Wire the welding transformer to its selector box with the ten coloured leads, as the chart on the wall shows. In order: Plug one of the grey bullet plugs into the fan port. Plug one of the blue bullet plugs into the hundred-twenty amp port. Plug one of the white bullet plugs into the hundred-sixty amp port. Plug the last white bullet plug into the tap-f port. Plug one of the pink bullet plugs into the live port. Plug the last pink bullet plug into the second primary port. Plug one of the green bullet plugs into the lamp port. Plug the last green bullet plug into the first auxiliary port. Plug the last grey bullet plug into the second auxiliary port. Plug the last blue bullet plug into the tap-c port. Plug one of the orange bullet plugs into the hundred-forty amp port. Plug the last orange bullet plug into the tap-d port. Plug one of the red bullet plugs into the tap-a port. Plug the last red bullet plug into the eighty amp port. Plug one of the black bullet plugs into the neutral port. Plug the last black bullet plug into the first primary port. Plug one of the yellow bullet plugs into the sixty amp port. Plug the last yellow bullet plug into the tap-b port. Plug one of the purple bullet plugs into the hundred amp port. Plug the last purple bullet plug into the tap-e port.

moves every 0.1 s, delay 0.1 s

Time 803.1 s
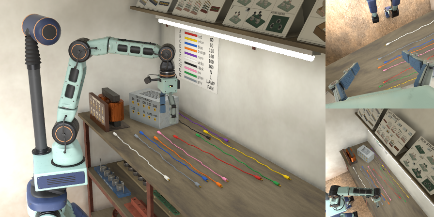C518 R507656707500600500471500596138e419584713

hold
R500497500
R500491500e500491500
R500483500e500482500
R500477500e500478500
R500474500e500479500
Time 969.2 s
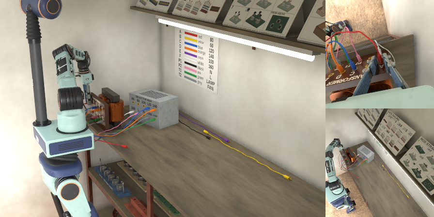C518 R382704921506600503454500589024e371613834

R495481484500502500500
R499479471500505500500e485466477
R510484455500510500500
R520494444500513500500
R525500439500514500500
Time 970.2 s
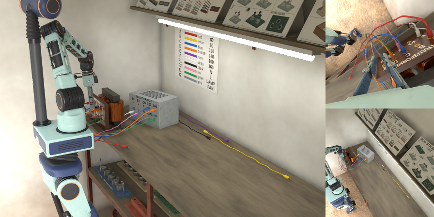C518 R398696873508600502489499599024e367579805

R531506442499515499500
R535509444498516499500
R540513448498516500500
R543516453499516500500
R545519457499516499500
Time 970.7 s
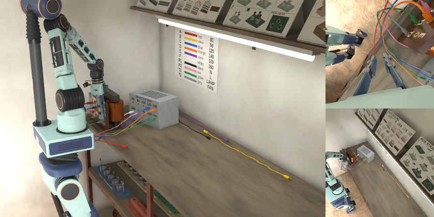C518 R420702841507600499521499598024e377569792

R547521460499516499500e518505516
R548522462499515499500e522508521
R546522464499514499500e528509521
R540521467500513499500e530509520
R531518475500511499500e527509516
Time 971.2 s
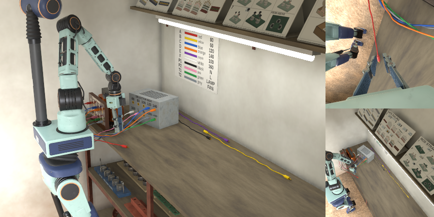C518 R444713821507600496547500588024e392573802

R520515483499507499500e520508512
R511511491e513506508
R505506497500501499500e506503504
R502503499e502502502
Re500501501
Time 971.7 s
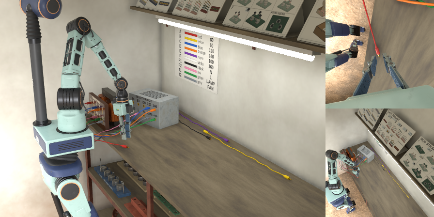C518 R451718816508600495553500585024e398575806

hold
hold
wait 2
R497505501
R493512501
R491521501500500501500
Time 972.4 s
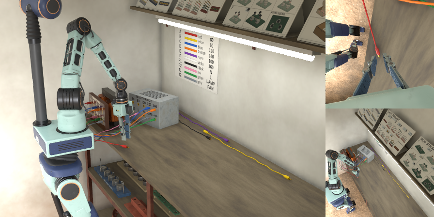C518 R450720816508600495553500585024e399576806

R492526502
R496523501501499500500
R499516500501499500500
R500508499
hold
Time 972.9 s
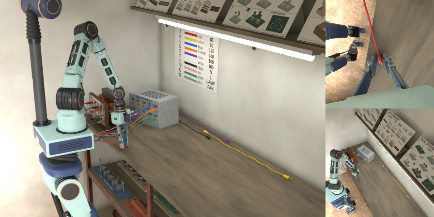C518 R447731816507600496553500585024e407581812

hold
R500501500500500500490
R500501500500500500490
R500501500500500500490
R500501501500500500484
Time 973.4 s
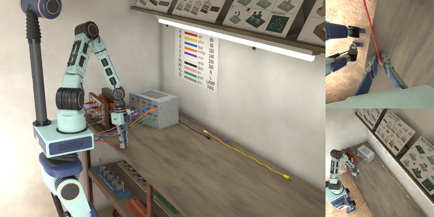C518 R447731816507600496553500585014e407581812

hold
R500500500
hold
R500500500
hold
hold
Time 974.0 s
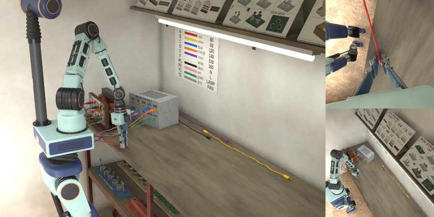C518 R447731816507600496553500585012e407581812

R501494502500499500500
R502487503500498500500
R502474505500496500500
R504463507500494500500
R505451511499491500500
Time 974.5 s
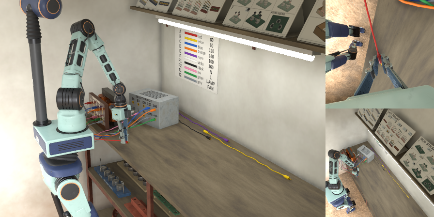C518 R448721818507600497548499588012e400576806

R506445515499488500500e471480470
R507444523499485500500e478483471
R508447530499482500500e489488477
R509453539499479500500e496493487
R509459546500476500500e501499498
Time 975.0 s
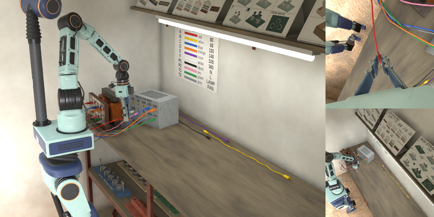C518 R452692832508600498520500598012e391568793

R510467553500474500500
R510476556500473500500
R510489559501473500500
R509501561501473500500
R508515560501476500500
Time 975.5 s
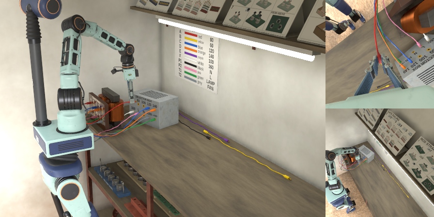C518 R456682863508600502470501595012e396575805

R507524557501478500500
R505527557502480500500
R500525558502482499500e512535534
R492518558502485499500e506536531
R486514557501487500500
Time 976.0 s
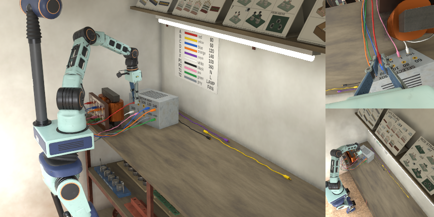C518 R457693891506600504441501581012e402589821

R487517546501491500500
R492523533501494500500
R495521519
R499514509501499500500
R500507503
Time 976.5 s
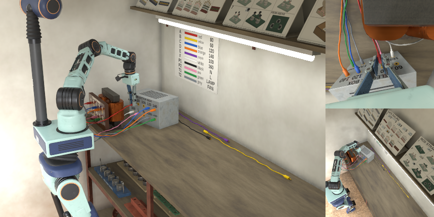C518 R452704910506600505431500572012e406608833

R500503501
hold
hold
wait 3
R502501502
R503501503501499500500
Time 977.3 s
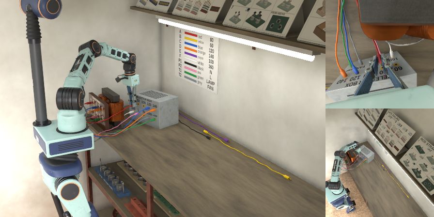C518 R453704910506600506431500572012e406609834

R504501504
R504500504
R504500504
R504500504
R503499503
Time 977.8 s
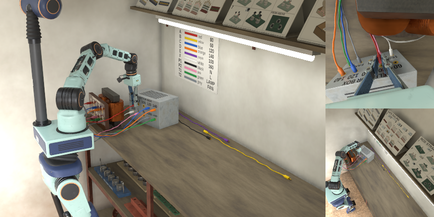C518 R455705912506600506430500572012e408611834

hold
hold
R504500504
R508500507
R511500510
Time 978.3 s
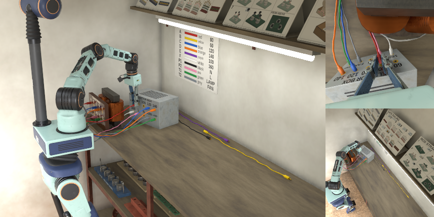C518 R456704913505600506430500572012e410613835

R511500511
R510501510
hold
R504500504
R500500501
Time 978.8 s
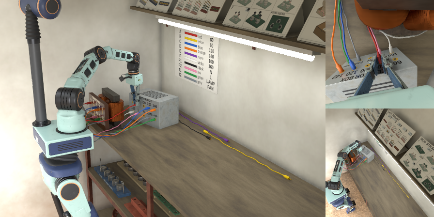C518 R457704914505600505430500572012e412616836

R500500500
R500500500
hold
hold
R500500500500500500512
hold
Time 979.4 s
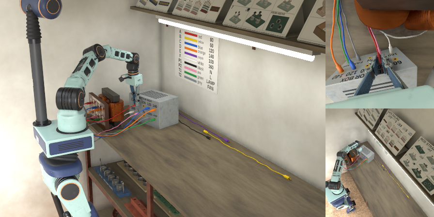C518 R457705914505600506430499572012e411614835

hold
hold
hold
hold
R498494499
R497487495500501500500
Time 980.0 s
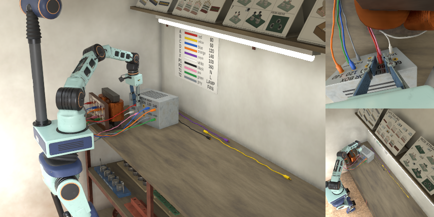C518 R456704914505600506430499572025e410613835

R499478486500504500500
R504474476501508501500
R518481463502514502500e496468482
R532493453502520502500
R539499450502523503500
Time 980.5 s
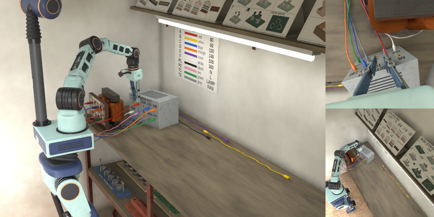C518 R461695901505600508443497582025e408598827

R540500450502524503500
R540500449503525502500
R541500452503524501500
R544500455503524501500e516494490
R548501458503524501500e519500493
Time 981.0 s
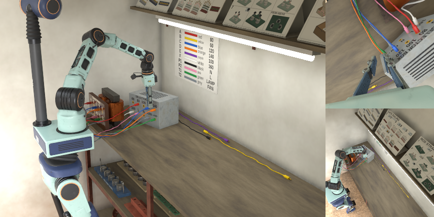C518 R482694877505599511481490598025e415590819

R551501462503524501500e524504495
R554500467503524500500
R557500472503524500500
R560501475503524499500
R561501477504524499500
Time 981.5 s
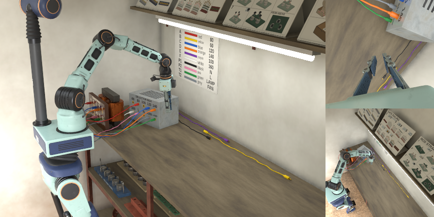C518 R514695856509599514531484594025e433596816

R559503478504524498500
R559508478503525497500
R557515480503526497500
R553525481503527497500
R548535483503526497500
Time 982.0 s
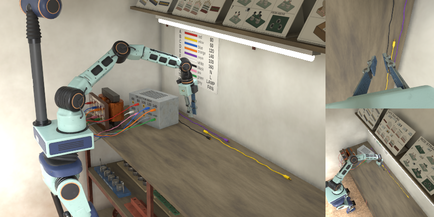C518 R546700845519597513570477568025e452613813

R536539490502520498500
R525537495501514498500
R514527499500507498500
R506516501
R502508501
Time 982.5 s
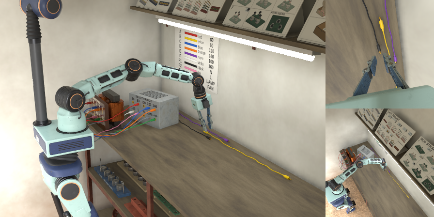C518 R561717841523597509586475545025e462630810

R501504501
hold
hold
hold
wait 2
R499504504500501500500e497506504
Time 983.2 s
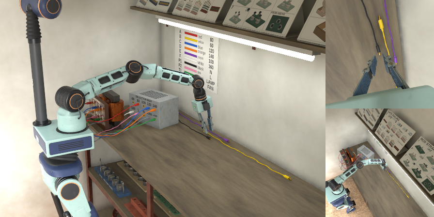C518 R561719841524597509585474546025e462631810

R498510509
R498520514
R500526515500500499500
R502523510
R503516505501500500492
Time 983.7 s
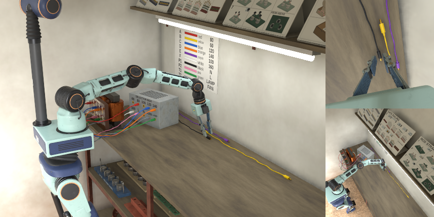C518 R561728846525597509586474545025e463641811

R502509501
hold
R500502500
hold
hold
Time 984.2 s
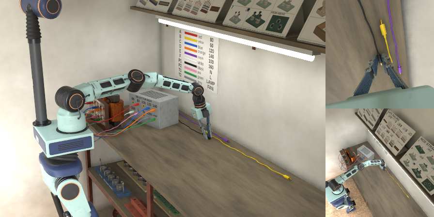C518 R561731847524596510586474545016e464643810

R501502500500500500484
hold
R500501500
hold
hold
hold
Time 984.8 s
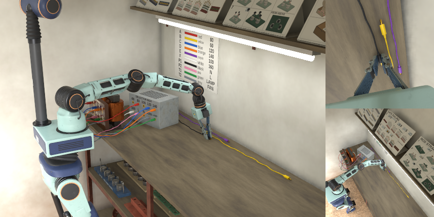C518 R561731847525596510586474544013e464643810

R499499494499500501500
R498496486498500502500
R496491472496500504500
R494487460495500507500
R492483449493501509500
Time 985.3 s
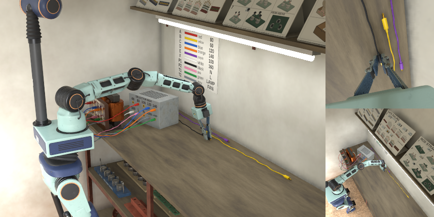C518 R560728838520598506587479546013e465637809

R490481442492501509500
R492481438493501509500
R495482438494502508500e506487483
R499484436496502505500e507487484
R501485437498503503500e507486482
